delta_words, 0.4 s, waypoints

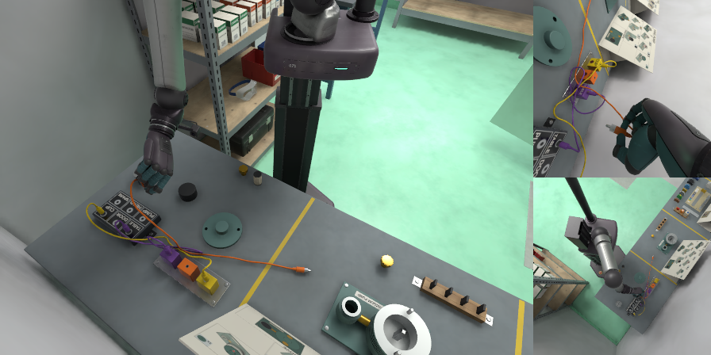R -297 557 428, -65 59 -47, 56 -4 -82, 1, tips 19 35 106, 19 56 108, 6 45 63, -10 43 56, -22 43 50. Base. Camera 752, 0 77 64, 100 0 0

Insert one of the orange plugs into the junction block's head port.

R left 97 down 81 away 34 tipnear 5 ccw 8 tipleft 7 close 1t501510495i502490494m500500499r500501500l500500500 B500500500
